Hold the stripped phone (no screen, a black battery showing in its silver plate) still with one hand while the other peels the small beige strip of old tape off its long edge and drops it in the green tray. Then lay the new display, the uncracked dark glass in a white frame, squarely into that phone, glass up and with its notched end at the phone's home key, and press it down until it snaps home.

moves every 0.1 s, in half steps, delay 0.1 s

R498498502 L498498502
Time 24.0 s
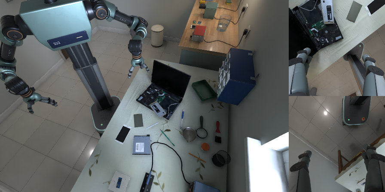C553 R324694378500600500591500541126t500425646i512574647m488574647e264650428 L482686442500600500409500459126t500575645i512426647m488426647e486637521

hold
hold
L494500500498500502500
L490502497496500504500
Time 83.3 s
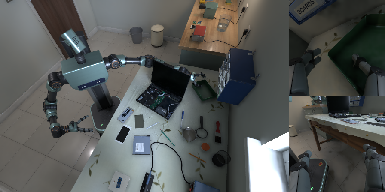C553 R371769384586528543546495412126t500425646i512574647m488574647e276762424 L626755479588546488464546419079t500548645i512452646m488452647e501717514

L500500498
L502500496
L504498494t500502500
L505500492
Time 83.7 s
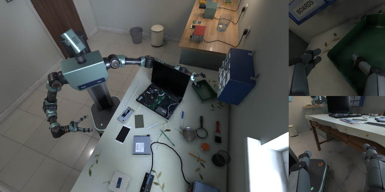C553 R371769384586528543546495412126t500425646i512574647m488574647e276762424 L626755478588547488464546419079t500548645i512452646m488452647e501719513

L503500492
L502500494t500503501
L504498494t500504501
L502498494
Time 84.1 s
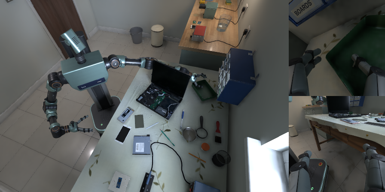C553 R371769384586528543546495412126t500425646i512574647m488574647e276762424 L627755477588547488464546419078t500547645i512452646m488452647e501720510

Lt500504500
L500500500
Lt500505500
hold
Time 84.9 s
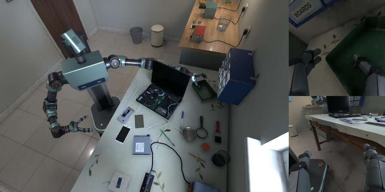C553 R371769384586528543546495412126t500425646i512574647m488574647e276762424 L628754476588547488464547419083t500552646i512452646m488452647e501720509

L491476509
L491482509t500499500
L494488506t500498500
Lt500497500
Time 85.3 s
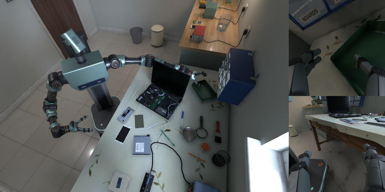C553 R371769384586528543546495412126t500425646i512574647m488574647e276762424 L626750478588546488465547419083t500552645i512452646m488452647e501716514

L498496502
Lt500498501
Lt500498501
hold
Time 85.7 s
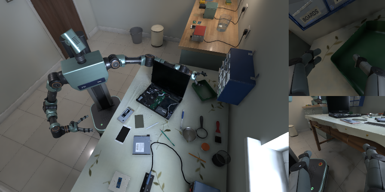C553 R371769384586528543546495412126t500425646i512574647m488574647e276762424 L626750478588546488465547419081t500550645i512452646m488452647e501715514

Lt500498500
hold
L498496502t500503500i500496500m500497500
L500496506498500500500t500514500i500488500m500488500
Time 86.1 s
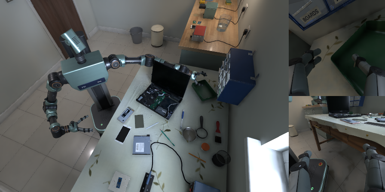C553 R371769384586528543546495412126t500425646i512574647m488574647e276762424 L626750478588546488465547419079t500548646i512452646m488452647e501715514

L501498508494498500500t500525499i500480500m500480499
L501498510492498499500t500530497i500478500m500479500
L499500510490498499500t500522496m500485499
L501498512490498497500t500510498
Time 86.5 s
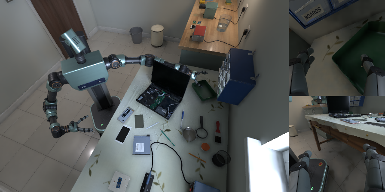C553 R371769384586528543546495412126t500425646i512574647m488574647e276762424 L627750480588545487465543417126t500576645i512430647m488430647e501715514

L501498512492498497500t500500499m500498500
L501498510492498499500t500497501
L501498510492498499500t500496501
L501500510492498499500t500497501
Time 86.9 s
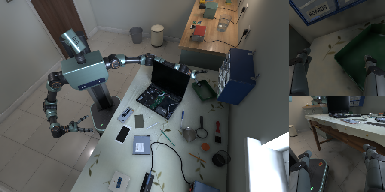C553 R371769384586528543546495412126t500425646i512574647m488574647e276762424 L628751482589544485467538413126t500579644i512426646m488426646e501714515

L501500512492498499500t500497501
L501498512492498499500t500497501
L501498510492498499500
L501498510492498497500t500498501
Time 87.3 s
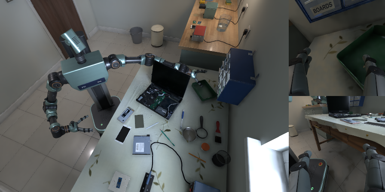C553 R371769384586528543546495412126t500425646i512574647m488574647e276762424 L629751484589543484469533411126t500576645i512426647m488426647e501714516

L501500510492498499500
L500502504494500500500
L498508494
L497512490
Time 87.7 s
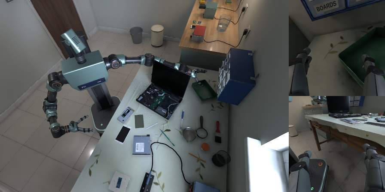C553 R371769384586528543546495412126t500425646i512574647m488574647e276762424 L629752485589541483469528409126t500574646i512426647m488426647e501715515

L497512488
hold
hold
hold
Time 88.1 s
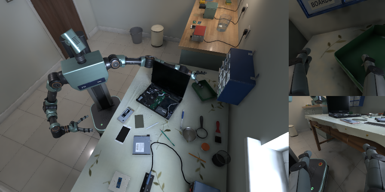C553 R371769384586528543546495412126t500425646i512574647m488574647e276762424 L629755483589541483469528409126t500574646i512426647m488426647e501718513

hold
hold
hold
L496498500
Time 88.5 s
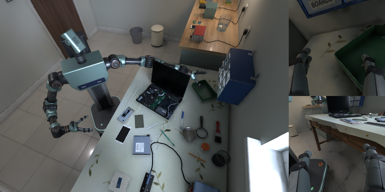C553 R371769384586528543546495412126t500425646i512574647m488574647e276762424 L629755483589541483469529409126t500574646i512426647m488426647e501718513

L496500500
L498502500
L498502500
L498502498
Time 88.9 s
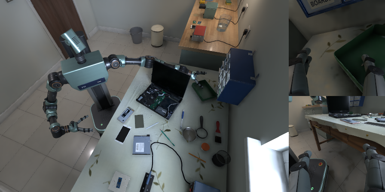C553 R371769384586528543546495412126t500425646i512574647m488574647e276762424 L629755483589541483469528409126t500574646i512426647m488426647e501719513

hold
L496502498
L496502496t500501500
L498502494
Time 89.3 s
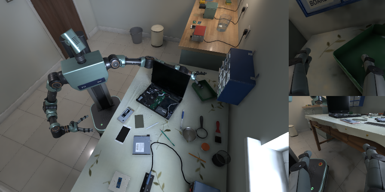C553 R371769384586528543546495412126t500425646i512574647m488574647e276762424 L629756482590541483469528409126t500573646i512426647m488426647e501719512

L499502492t500503499
L497502492
L497502492
L499502492t500504498
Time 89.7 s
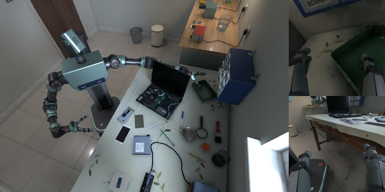C553 R371769384586528543546495412126t500425646i512574647m488574647e276762424 L629756480590541482469528409126t500573647i512426647m488426647e501720512

L499502490
Lt500504498
L498502498t500504498
hold
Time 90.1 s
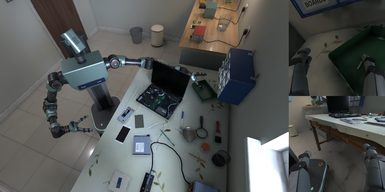C553 R371769384586528543546495412126t500425646i512574647m488574647e276762424 L629756479590541482469528409126t500575645i512426647m488426647e501721510

hold
L496490506t500503499
L493478510
L493472514t500500501
L491478511t500498501
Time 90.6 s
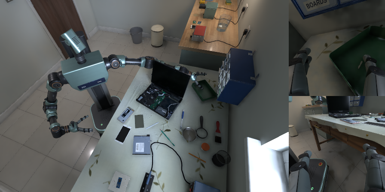C553 R371769384586528543546495412126t500425646i512574647m488574647e276762424 L629754480589541483469528409126t500578644i512426647m488426647e501719513

hold
hold
Lt500499500
hold
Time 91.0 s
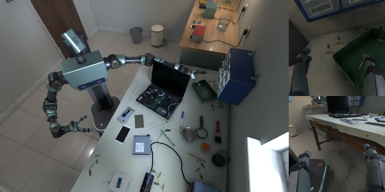C553 R371769384586528543546495412126t500425646i512574647m488574647e276762424 L628752481589541483469528409126t500576645i512426647m488426647e501715516

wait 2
R498498500 L498494502
R498492500e500494500 L498490502e500494500
R498484500e500484500 L496482500e500486500
R498476502e500478500 L496474500e500478500
R498472502e500472502 L498468502e500472500
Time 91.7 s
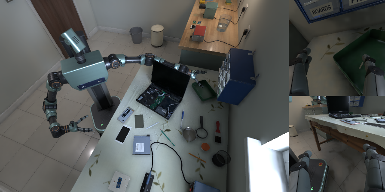C553 R371767384586528543546495412126t500425646i512574647m488574647e276760424 L628750481589541483469529409126t500575645i512426647m488426647e501713516

R498466502e500464502 L498462502e500466498
R498458500e500458500 L498454502e500460500
R498452500e498456498 L496450502e500454502
R498444500e494454496 L496442500e502448504
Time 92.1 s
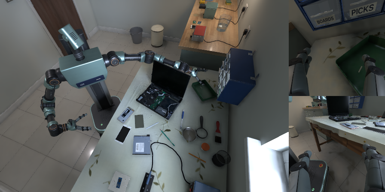C553 R371760384586528543546495411126t500425646i512574647m488574647e276753424 L628743481589541483469528409126t500575645i512426647m488426647e501706516

R498450502e496456498 L498448500e500454502
R498458502e500460500 L498456502e500460500
R498458502e500460500 L498458502e500460500
R498460500e502462500 L498458502e500462500
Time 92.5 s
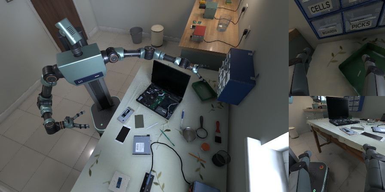C553 R371749384586528543546495411126t500425646i512574647m488574647e275743423 L628732481589541483469528409126t500575645i512426647m488426647e501695517

R498462500e502462500 L496460502e500462500
R498458502e500460500 L496456502e500458500
R498460502e500460502 L496456500e500462500
R498458500e500460500 L498456500e500462498
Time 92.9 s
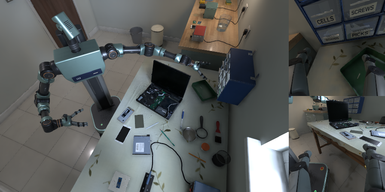C553 R371740384586528543546495412126t500425646i512574647m488574647e275734423 L628723481589541483469529409126t500575645i512426647m488426647e501686517

R498458500e500460500 L498456502e500462498
R498460502e500460500 L498458502e500460500
R498462502e500462502 L496458502e500462500
R498462502e500462500 L496458502e500462500
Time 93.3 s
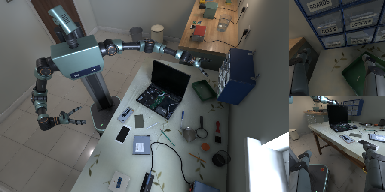C553 R371731384586528543546495412126t500425646i512574647m488574647e275725423 L628714481589541483469529409126t500575645i512426647m488426647e501678517

R498460500e500460500 L498456502e500462500
R498460500e500460500 L496460502e500464498
R498456500e500458500 L496456500e500460500
R498458502e500460500 L496456500e500460498
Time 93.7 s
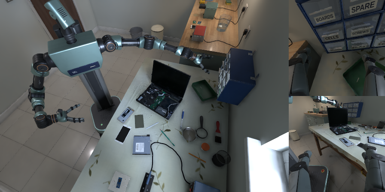C553 R371723384586528543546495411126t500425646i512574647m488574647e275717423 L628706481589541483469528409126t500575645i512426647m488426647e501669517

R498460502e500460502 L498456502e500462498
R498458502e500460500 L498456502e500460500
R498458500e500460500 L496456502e500460500
R496458500e500458500 L496454502e500458500
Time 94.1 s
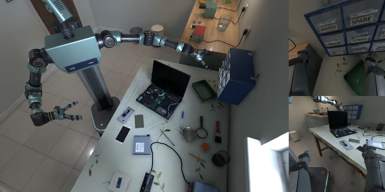C553 R371714384586528543546495412126t500425646i512574647m488574647e275708423 L628697481589541483469528409126t500575645i512426647m488426647e501660517

R496458502e500458500 L496454502e500460498
R498458502e500458500 L498454502e500460498
R498458502e500460500 L496456502e500462498
R498456500e500458500 L496456500e500460500
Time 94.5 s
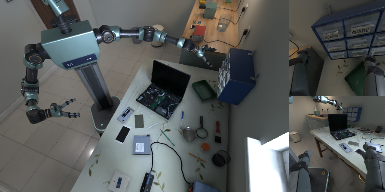C553 R371705384586528543546495412126t500425646i512574647m488574647e275699423 L628687481589541483469529409126t500575645i512426647m488426647e501651517

R498454500e500456500 L496452500e500458500
R498458502e500458500 L496454502e500460498
R498458502e500458500 L496454502e500460500
R498458502e500460500 L496456502e500462498
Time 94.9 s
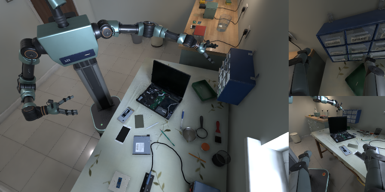C553 R371695384586528543546495411126t500425646i512574647m488574647e275689423 L628678481589541483469529409126t500575645i512426647m488426647e501641517

R498456500e500458500 L498456502e500460498
R496458500e500458500 L498458502e500462498
R496464502e502462502 L496462502e500466498
R498474502e506468506 L496470502e498472496
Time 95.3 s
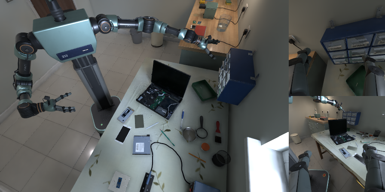C553 R371686384586528543546495412126t500425646i512574647m488574647e275680423 L628669481589541483469529409126t500575645i512426647m488426647e501633516

R498480502e506476504 L496474502e498480496
R498486502e502486500 L496484500
hold
hold
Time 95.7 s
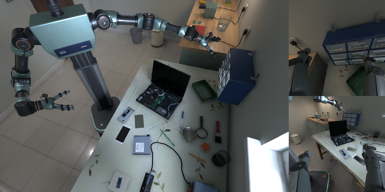C553 R371682384586528543546495412126t500425646i512574647m488574647e276675424 L628665481589541483469529409126t500575645i512426647m488426647e501628516

L498494502
hold
hold
hold
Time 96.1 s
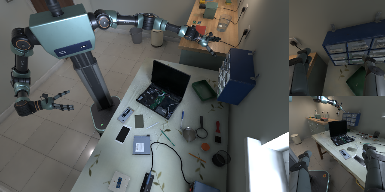C553 R371682384586528543546495412126t500425646i512574647m488574647e276675424 L628665481589541483469528409126t500575645i512426647m488426647e501628516

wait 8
L491500487504502502500t500495500i500504500m500504500
L482506471508504505500t500488500i500512500m500512500
L475510454512506505500t500488500i500512500m500512500
L469512439515508507500t500490500i500511500m500511500
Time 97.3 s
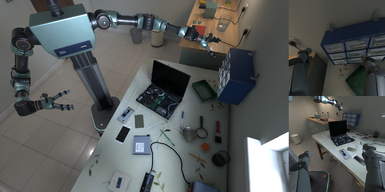C553 R371682384586528543546495412126t500425646i512574647m488574647e276675424 L627666478588543483467531411121t500569646i512431647m488431647e501629516

L458512425519508510500t500493500i500511500m500511500
L448512414525510512500t500495500i500511500m500511500
L441508411529510512500t500495500i500510500m500510500
L436504415529508510500t500494500i500504500m500504500
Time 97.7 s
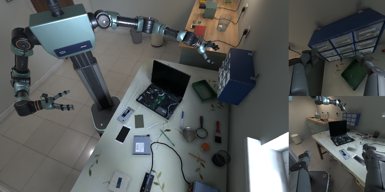C553 R371682384586528543546495412126t500425646i512574647m488574647e276675424 L618670462584552484459541418095t500558646i512446647m488446647e500634511

L432502419531508512500t500493500i500503500m500503500
L426504424531508516500t500499500i500504500m500504500
L421508432529508518500t500485500i500516499m500516499
L419516438529508520500t500497500i500501500m500501500
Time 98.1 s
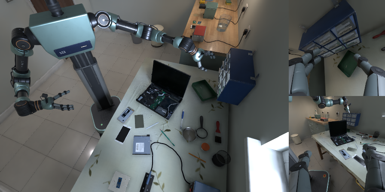C553 R371682384586528543546495412126t500425646i512574647m488574647e276675424 L604671444577563493450554432084t500552646i512451647m488451647e499643501

L416524441528510522500t500486499i500508500m500508500
L416530445526512524500t500504499i500493500m500493500
L415536451524514524500
L415542453522514524500t500507500i500493500
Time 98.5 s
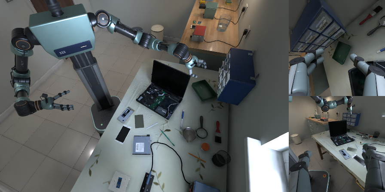C553 R371682384586528543546495412126t500425646i512574647m488574647e276675424 L586677431566575502436557449066t500542646i512459647m488459647e495651488

L417546458520516524500
L417548458518518523500
L419548462518518523500m500499500
L417550464516520521500
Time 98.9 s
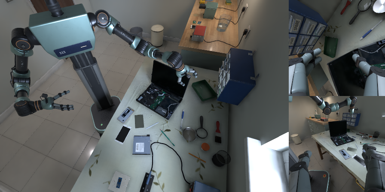C553 R371682384586528543546495412126t500425646i512574647m488574647e276675424 L568688421552585507421551466079t500549646i512452647m488453647e489658478

L416552468514522521500
L416554472514522521500
R498498502 L418554474513522519500
L416556475513522519500
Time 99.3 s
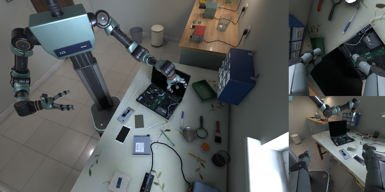C553 R371682384586528543546495412126t500425646i512574647m488574647e276675424 L549699413540591510410541486080t500549646i512452647m488452647e482664471

L415556477511522519500
L413556479509524519500
L415554485507524517500
L415556489507524515500
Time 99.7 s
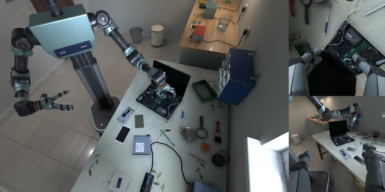C553 R371682384586528543546495412126t500425646i512574647m488574647e276675424 L530713407528595512404528505080t500549646i512452647m488452647e472671467

L414556491507524515500
L412554493505522516500
L412554495503522514500
L412554499501522514500
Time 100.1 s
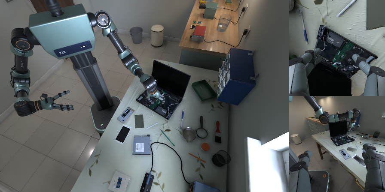C553 R371682384586528543546495412126t500425646i512574647m488574647e276675424 L511725405519597512404516524080t500549646i512452647m488452647e462677467

L411550503499522514500
L407550507499522514500
L407550509497522512500
L407546511497520512500
